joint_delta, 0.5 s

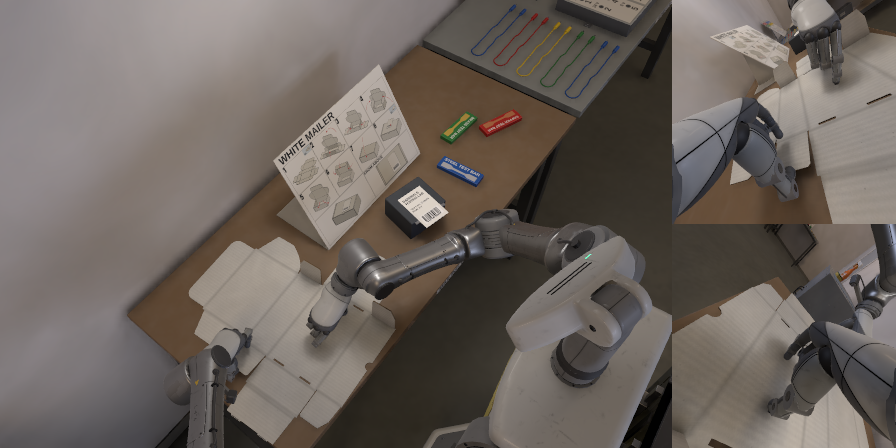R joints 33 29 -50 111 52 -65 -29, 551 -10 18, 22 1 -98, 0 100 1, 47, tips 12 7 134, 16 93 135, 7 47 80, -11 43 72. L joints 58 50 -71 84 111 -38 -51, 673 160 23, 4 -16 -99, -25 95 -16, 31, tips 14 -16 123, 17 -80 123, 6 -47 80, -11 -43 71. Torso joints 754. Base. Camera 96 428 1376, 37 -43 -82, -81 -58 -7

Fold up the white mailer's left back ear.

R499496494485500503494502t500501501i502507500m500500500r500500499 L505516527545531526506485t501492499i501505499m500500498r500500498 T499 B500500500
